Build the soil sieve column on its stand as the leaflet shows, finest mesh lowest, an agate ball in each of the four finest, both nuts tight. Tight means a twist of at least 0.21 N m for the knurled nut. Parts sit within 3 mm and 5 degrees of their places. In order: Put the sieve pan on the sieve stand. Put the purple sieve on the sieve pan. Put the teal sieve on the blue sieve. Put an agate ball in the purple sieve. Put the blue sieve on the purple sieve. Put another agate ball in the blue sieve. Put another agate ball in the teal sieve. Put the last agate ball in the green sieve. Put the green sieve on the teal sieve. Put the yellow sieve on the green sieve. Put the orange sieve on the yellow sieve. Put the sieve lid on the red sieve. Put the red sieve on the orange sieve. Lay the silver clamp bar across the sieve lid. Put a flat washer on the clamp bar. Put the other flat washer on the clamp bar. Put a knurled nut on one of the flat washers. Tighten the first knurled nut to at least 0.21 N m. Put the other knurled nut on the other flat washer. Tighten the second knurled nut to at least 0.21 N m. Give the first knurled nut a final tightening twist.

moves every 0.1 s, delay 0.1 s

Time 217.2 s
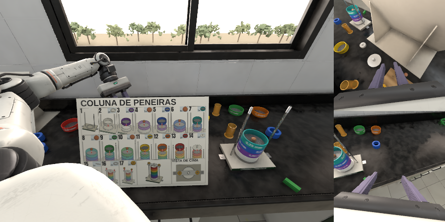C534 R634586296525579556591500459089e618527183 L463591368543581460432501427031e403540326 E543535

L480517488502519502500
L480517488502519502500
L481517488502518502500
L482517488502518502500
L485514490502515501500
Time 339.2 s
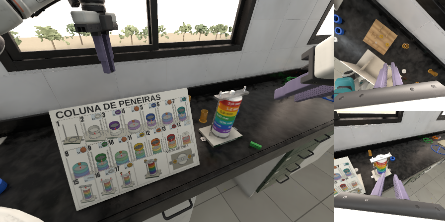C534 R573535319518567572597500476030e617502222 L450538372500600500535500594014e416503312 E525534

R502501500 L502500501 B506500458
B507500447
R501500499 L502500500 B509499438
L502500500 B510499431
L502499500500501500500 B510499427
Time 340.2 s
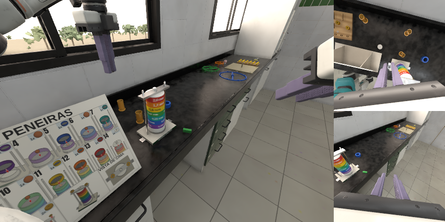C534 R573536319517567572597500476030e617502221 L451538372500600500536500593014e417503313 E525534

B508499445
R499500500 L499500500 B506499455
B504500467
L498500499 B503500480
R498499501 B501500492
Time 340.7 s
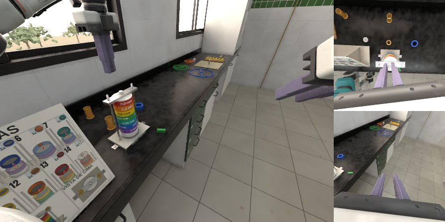C534 R573536319517567572597500476030e617502221 L451538372500600500536500593014e417503313 E525534

L498500500
hold
hold
hold
hold
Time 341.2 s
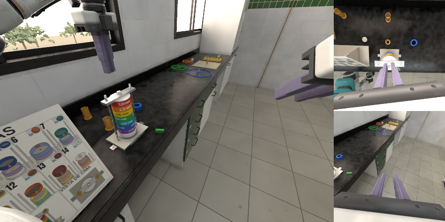C534 R573535319518567572597500476030e617502221 L450538372500600500536500593014e417503313 E525534

L500500500500499500500
hold
hold
L508507501
L516514503e505498501
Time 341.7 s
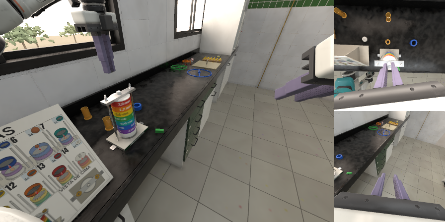C534 R573535319518567572597500476030e617502221 L452539372500600500535500594014e417503313 E525534

L522517505500499500500
L524515507
L518508512
L511497517500500500500
L505491518
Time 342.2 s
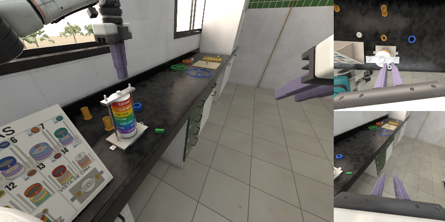C534 R573535319518567572597500476030e617502221 L461545376500600500535500594014e423503316 E525534

L502493517
L500502512501501500500
L499511507
L499509503
hold
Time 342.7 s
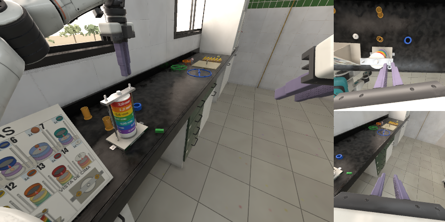C534 R573535319518567572597500476030e617502221 L462545383500600500535500594014e433504319 E525534

hold
L500500500
L499502500
L500510500
L500518500
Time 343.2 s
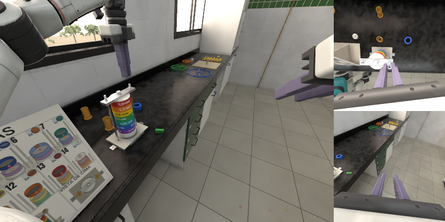C534 R573535319518567572597500476030e617502221 L462546383500600500535500594014e432504319 E525534

L500518500
L500514500
L500510500
L500508500
L500505500
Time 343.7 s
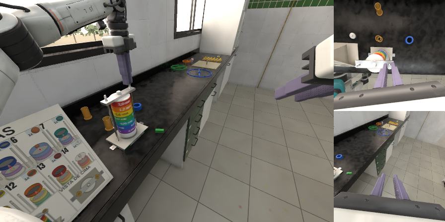C534 R573535319518567572597500476030e617502221 L462554383500600500535500594014e428507319 E525534

hold
hold
L500506500
L500511500
L500511500
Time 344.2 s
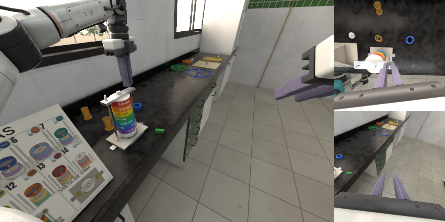C534 R573535319518567572597500476030e617502221 L462557383500600500535500594014e427508319 E525534

L500507500500500500510
hold
hold
hold
L500498500
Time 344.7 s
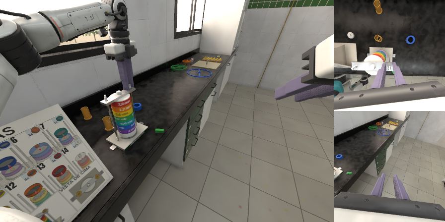C534 R573535319518567572597500476030e617502221 L462559383500600500535500594024e425509320 E525534

L500487500
L500476500
L501468499
L501467496500501501500
L502479490501503502500
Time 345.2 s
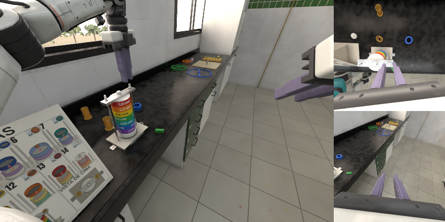C534 R573535319518567572597500476030e617502221 L462548383500600500536500593024e429506319 E525534

L503494485501506503500
L499503482500507502500
L493505482500508501500
L483498487500510499500e476499492
L474490492499512498500e480498491
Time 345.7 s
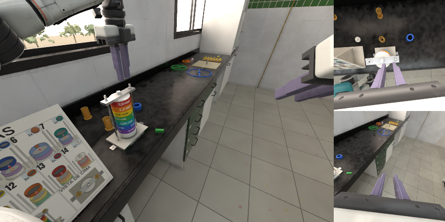C534 R573535319517567572597500476030e617502221 L461546374497600502547500588024e423504316 E525534

L469485495498514498500
L469484497498515499500
L475487498499513499500
L483491498500509500500
L491496499500505500500
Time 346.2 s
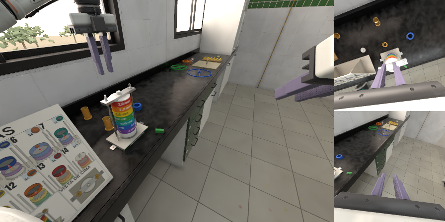C534 R573535319517567572597500476030e617502221 L446538372500600500567500574024e414503312 E525534

hold
hold
hold
B500500501
B499500507
B498500517
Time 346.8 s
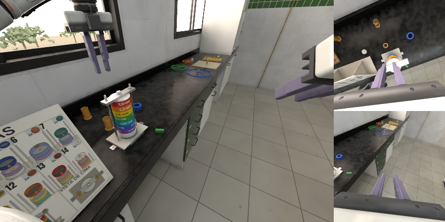C534 R573535319518567572597500476030e617502221 L444538372500600500569500572024e414503312 E525534

B496500530
L498500500 B494500542
R498500500 L498500499 B493500552
L498500499500499500500 B492499561
R499500501 B491499568
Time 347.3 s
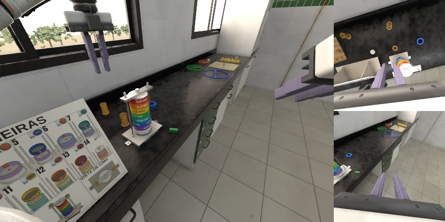C534 R573535319517567572597500476030e616502224 L444538372500600500569500572024e411503309 E525534

B490499573
L499499499 B489500575
B489500576
B490499574
B491499570
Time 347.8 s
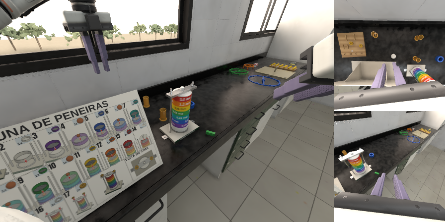C534 R573535320518567572597500476030e617501222 L444538372500600500568500573024e413503311 E525534

B492499564
L501500500 B493500557
B494500547
L501500501 B495500536
R501500499 B496500524
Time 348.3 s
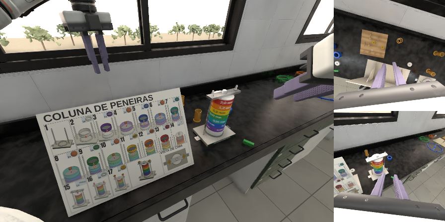C534 R573535320518567572597500476030e617501222 L444538372500600500569499573024e413503311 E525534

R502500499 L502500500 B498500512
L502500500
R501500500
hold
hold
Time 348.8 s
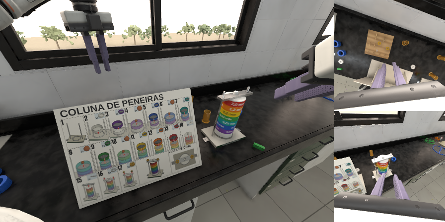C534 R573535319518567572597500476030e617502221 L444538372500600500569500573024e414503312 E525534

L498511500500504500500
L496523501500509500503
L492536501500513500500
L490545501500516500500
R500500500 L489549500500518500500
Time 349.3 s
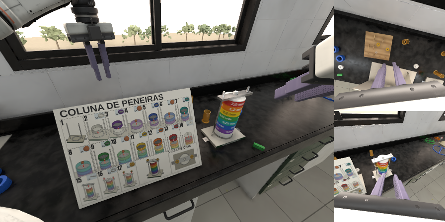C534 R573535319517567572597500476030e617502221 L443547373500600500577500564024e409508312 E525534

L489549500500519500500
L489548499501518500500
L488547498501518500500
L486546495500518500500e482518491
L484545493500518500500e482517489
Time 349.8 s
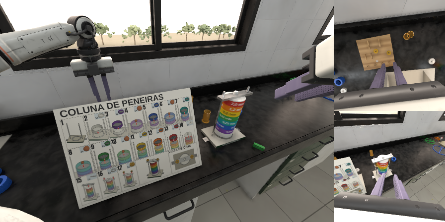C534 R573535319517567572597500476030e617502221 L436576372499600501595500531027e395522308 E525534

L481543489500518499500
L478541485500518499500
L477538481500518500500
L477535480499518500500
L480528483499515500500
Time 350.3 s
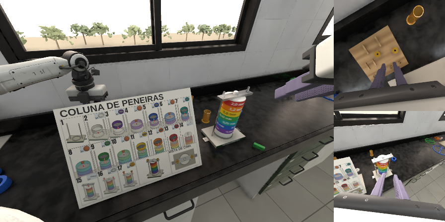C534 R573535319517567572597500476030e617502221 L426596365500600501600500500027e386531301 E525534

L485520487500510500500
L492510493500505500500
L497503498
hold
hold
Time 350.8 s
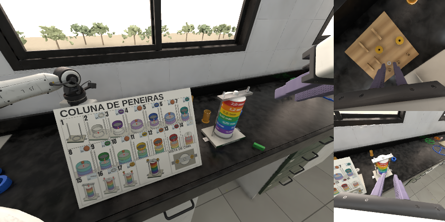C534 R573535319518567572597500476030e617502221 L419606360500600500599500483027e381537295 E525534

L500511500
L500521501
L500519501
L500511501
L500505500
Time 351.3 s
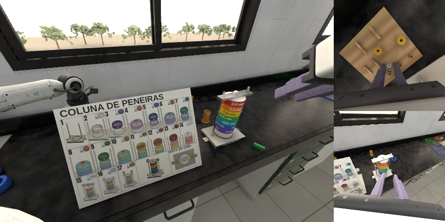C534 R573535319518567572597500476030e617502221 L419613360500600500599500484027e381537295 E525534

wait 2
L500501500500500500496
hold
L500501500500500500496
hold
L500501499500500500496
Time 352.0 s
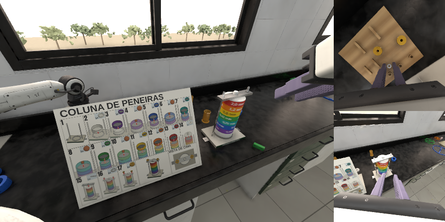C534 R573535319518567572597500476030e617502221 L419613360500600500599500484023e381537296 E525534

hold
L500501500500500500496
hold
L499501500500500500496
hold
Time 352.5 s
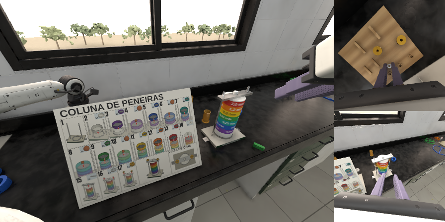C534 R573535319518567572597500476030e617502221 L419613360500600500599500483014e381537296 E525534

L500501500500500500496
hold
hold
hold
L500489500
L500476501
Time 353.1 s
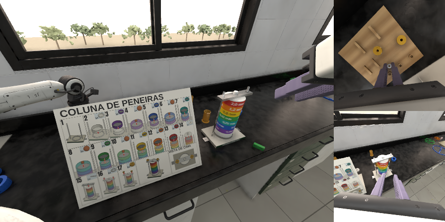C534 R573535319518567572597500476030e617502221 L419613360500600500599500483014e381537295 E525534

L504469502
L510469502
L521468506500501500500e511485513
L531466509
L536465510
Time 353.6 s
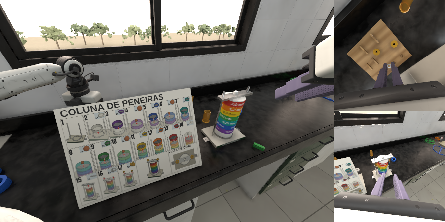C534 R573535319518567572597500476030e617502221 L426596362500600501599500483014e383534298 E525534

L538466509500501500500
L537465507
L535463505500501500500
L534461503
L533460501e525476512
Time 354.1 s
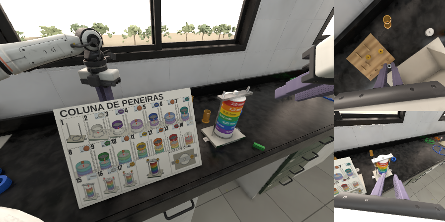C534 R573535319518567572597500476030e617502221 L445576366500600500598500481014e396522308 E525534

L532460500e526475510
L531459499e527476508
L530458499
L530458499
L528459498
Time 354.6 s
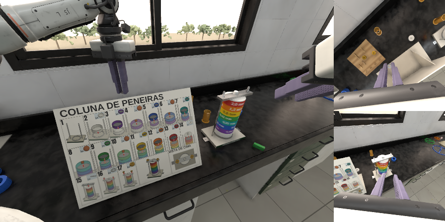C534 R573535319518567572597500476030e617502221 L464551365500600500598500481014e414507314 E525534

L526462497e530476500
L520471498e525477497
L513481499e517485497
L506492500
L501498500
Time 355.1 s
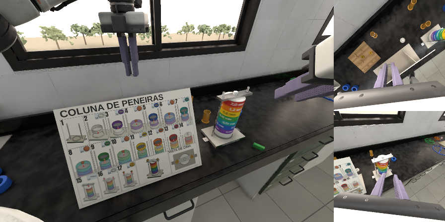C534 R573535319518567572597500476030e617502221 L473538364500600500598500481014e425499314 E525534

hold
hold
B500500499
B502500491
B504500477
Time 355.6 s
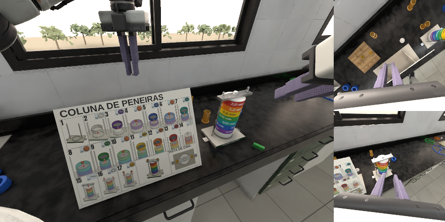C534 R573535319518567572597500476030e617502221 L473538364500600500598500481014e425498313 E525534

L502500501 B506500461
R502500500 B508499448
R502500499 L502500500 B511499438
B512499432
B512500430
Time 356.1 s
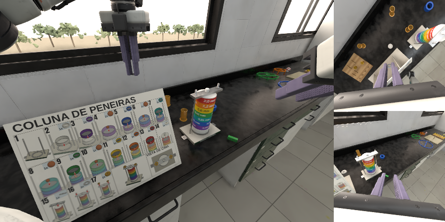C534 R573535319518567572597500476030e617502224 L474538364500600500598500481014e423498311 E525534

L500500500 B511500433
B509499440
B508499451
B506500464
L499500500 B503500480
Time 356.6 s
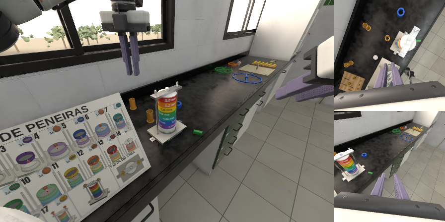C534 R573535319517567572597500476030e617502222 L474538364500600500598500481014e424498312 E525534

R498500501 L497500500500500499500
hold
R499500500
hold
hold
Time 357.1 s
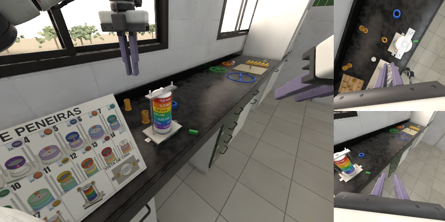C534 R573535319518567572597500476030e617502221 L473538364501600500598500481014e425498313 E525534

hold
hold
L509501501
L520501502
L527502502
L528503502
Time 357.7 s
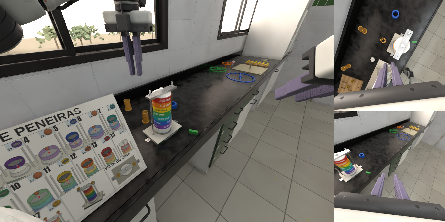C534 R573535319518567572597500476030e617502221 L478538364500600500598500481014e429498314 E525534

L520506502
L510509502
L503514501
L500517500
L500512500
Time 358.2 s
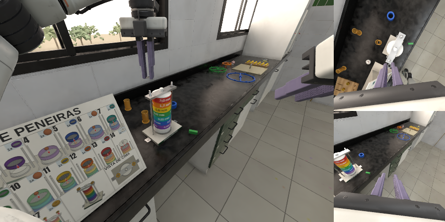C534 R573535319518567572597500476030e617502221 L486542365500600500598500481014e434499316 E525534

hold
hold
hold
L501510500
L501519500
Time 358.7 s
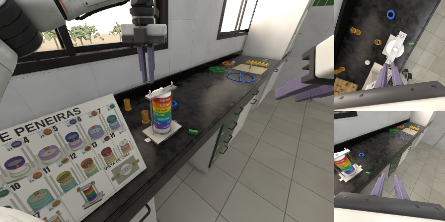C534 R573535319518567572597500476030e617502221 L486545365501600500598500481014e433500317 E525534

L500519500
L500513500
L500510500
L500509500
L500506500
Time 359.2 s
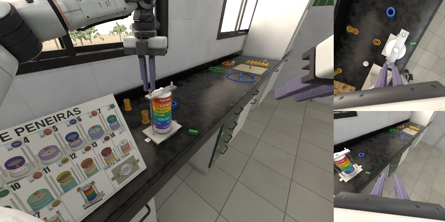C534 R573535319518567572597500476030e617502221 L487554365500600500598500481014e430503318 E525534

hold
hold
hold
L500505500
L500510500
L500510500
